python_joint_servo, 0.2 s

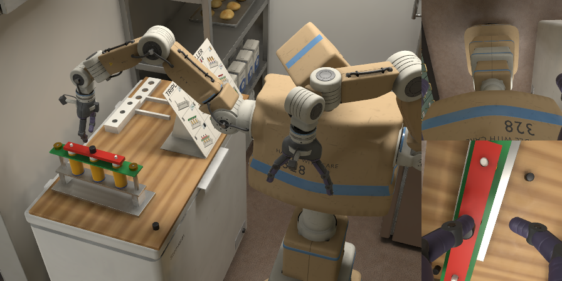R joints 1 139 -78 81 -11 50 -101, 76 -768 256, 3 -14 -99, -98 -18 0, 35, tips 0 -26 146, 0 26 146. L joints 167 -14 -126 77 -28 83 -63, 284 -10 434, 0 0 -100, 0 -100 0, 126, tips 0 75 146, 0 -74 147. Torso joints 542. Base. Camera 1286 194 1390, -72 -31 -63, -36 93 -5
right.servo_j([0.016, 2.429, -1.366, 1.416, -0.200, 0.865, -1.769])
right.gripper.move(0.035)
right.move_thumb(0.000, -0.026, 0.146)
right.move_index(0.000, 0.026, 0.146)
left.servo_j([2.916, -0.239, -2.199, 1.343, -0.492, 1.455, -1.098])
left.gripper.move(0.126)
left.move_thumb(0.000, 0.075, 0.146)
left.move_index(0.000, -0.074, 0.147)
torso.move(0.542)
base.move(0.000, 0.000, 0.000)

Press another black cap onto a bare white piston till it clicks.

right.servo_j([0.096, 2.428, -1.458, 1.508, -0.181, 0.626, -1.758])
left.servo_j([2.916, -0.239, -2.201, 1.342, -0.492, 1.455, -1.100])
